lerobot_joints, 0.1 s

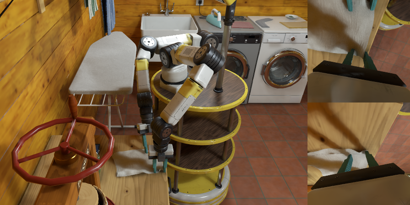R joints -62 93 57 82 -71 38 -21, -82 488 17, -39 19 -90, -42 -91 -2, 47. L joints -19 -64 -127 103 -65 44 62, -204 559 14, 5 -4 -100, -65 -76 0, 35. Camera -846 1279 986, 59 -61 -53, -72 -70 1
{"right_j1.pos": -62.3, "right_j2.pos": 93.1, "right_j3.pos": 56.6, "right_j4.pos": 81.8, "right_j5.pos": -70.7, "right_j6.pos": 37.6, "right_j7.pos": -21.4, "right_grip.pos": 43, "left_j1.pos": -18.6, "left_j2.pos": -63.9, "left_j3.pos": -126.7, "left_j4.pos": 102.7, "left_j5.pos": -64.7, "left_j6.pos": 44.3, "left_j7.pos": 62.2, "left_grip.pos": 31}

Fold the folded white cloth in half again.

{"right_j1.pos": -62.2, "right_j2.pos": 93.7, "right_j3.pos": 56.8, "right_j4.pos": 80.9, "right_j5.pos": -70.4, "right_j6.pos": 37.9, "right_j7.pos": -22.4, "right_grip.pos": 34, "left_j1.pos": -19.5, "left_j2.pos": -64.0, "left_j3.pos": -126.9, "left_j4.pos": 102.2, "left_j5.pos": -64.6, "left_j6.pos": 44.8, "left_j7.pos": 62.6, "left_grip.pos": 29}
